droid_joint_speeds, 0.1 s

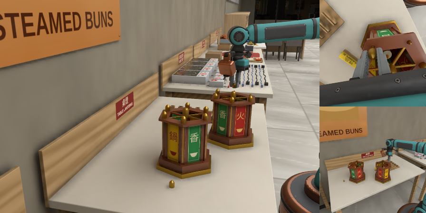R joints -14 -7 103 0 84 -54, 566 128 242, 0 0 -100, -93 37 0, 18. Camera 417 1602 580, 32 -90 -29, -94 -33 0

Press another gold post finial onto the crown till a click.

[0.00, 0.00, 0.00, 0.00, 0.00, 0.00, 1.00]
